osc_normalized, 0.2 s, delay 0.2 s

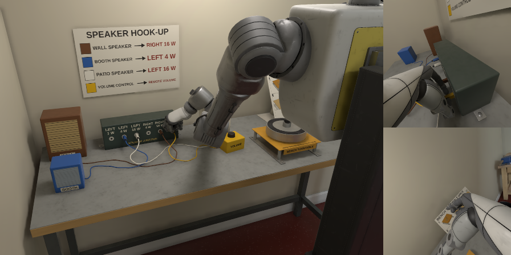R 552 -313 460, 68 54 -50, 56 -82 -12, 104, tips 9 -10 133, 25 112 135, 7 113 135, -11 113 131. L 724 254 56, 34 1 -94, 3 -100 0, 4, tips 17 -37 123, 18 -65 124, 7 -49 68, -11 -46 60. Base. Camera -483 576 675, 85 -29 -43, -32 -95 1

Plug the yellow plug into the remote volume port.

[0.000, 0.000, 0.000, 0.000, 0.000, 0.000, -1.00, 0.000, 0.000, 0.000, 0.000, 0.000, 0.000, 0.000, 0.000, 0.000, 0.000, 0.000, 0.000, -0.110, -0.004, 0.174, 0.002, -0.086, -0.001, 0.72, 0.000, 0.000, 0.000, 0.001, 0.008, 0.000, -0.006, 0.000, 0.028, 0.000, -0.002, 0.008, 0.000, 0.000, 0.000]
